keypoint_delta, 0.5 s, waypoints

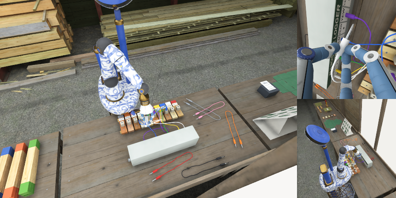R -27 891 526, 10 91 -40, 4 40 92, 6, tips 0 -22 146, 6 1 147, -4 1 145. Base. Camera 1092, -2 77 64, 100 3 0

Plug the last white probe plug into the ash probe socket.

R617499548520483478534488483t500512495i480491486m515492489 B500500500
